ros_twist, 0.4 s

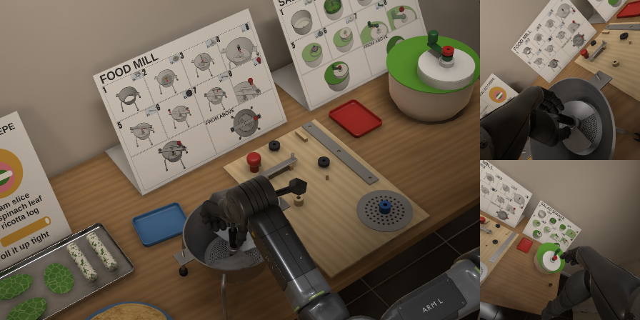R 436 -10 443, 0 0 -100, 100 0 0, 96, tips 15 -12 123, 21 106 124, 4 106 125, -13 107 122, -28 104 102. L 404 600 157, 2 7 -100, -100 -1 -2, 34, tips 15 -23 125, 22 -72 125, 3 -71 126, -13 -70 121, -28 -70 109. Base. Camera -566 945 1350, 67 -26 -70, -41 -91 -6

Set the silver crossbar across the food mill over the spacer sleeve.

right_twist: {linear: {x: 0.000, y: 0.000, z: 0.000}, angular: {x: 0.00, y: 0.00, z: 0.00}}
right_gripper: {position: 0.096}
right_thumb: {thumb_x: 0.000, thumb_y: 0.000, thumb_z: 0.000}
right_index: {index_x: 0.000, index_y: 0.000, index_z: 0.000}
right_middle: {middle_x: 0.000, middle_y: 0.000, middle_z: 0.000}
right_ring: {ring_x: 0.000, ring_y: 0.000, ring_z: 0.000}
right_little: {little_x: 0.000, little_y: 0.000, little_z: 0.000}
left_twist: {linear: {x: -0.001, y: 0.001, z: 0.028}, angular: {x: 0.00, y: 0.00, z: 0.00}}
left_gripper: {position: 0.035}
left_thumb: {thumb_x: 0.000, thumb_y: 0.000, thumb_z: 0.000}
left_index: {index_x: 0.000, index_y: 0.000, index_z: 0.000}
left_middle: {middle_x: 0.003, middle_y: 0.000, middle_z: 0.000}
left_ring: {ring_x: 0.000, ring_y: -0.003, ring_z: 0.000}
left_little: {little_x: 0.001, little_y: -0.005, little_z: 0.000}
cmd_vel: {linear: {x: 0.000, y: 0.000}, angular: {z: 0.000}}
